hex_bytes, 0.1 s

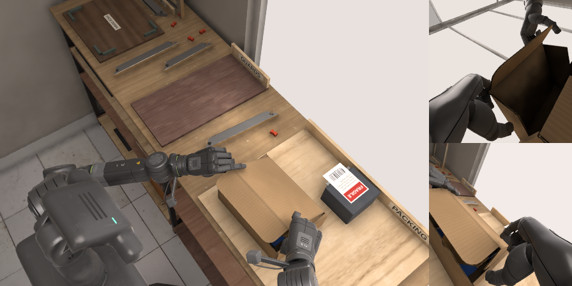R 187 976 381, -3 93 38, 39 -34 86, 45, tips 15 5 125, 15 88 126, 7 43 74, -10 40 66, -21 40 59. L 61 1006 586, 92 34 19, -39 86 33, 34, tips 15 -14 125, 15 -82 125, 6 -43 74, -10 -40 66, -21 -39 60. Base. Camera 1158, 0 83 55, 100 0 0

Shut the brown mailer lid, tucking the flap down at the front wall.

80F8047DF8C083886785E800800800800800800800800800800800800800800800800800800800800800A88800800800800800800800800800800800800800800800800800800
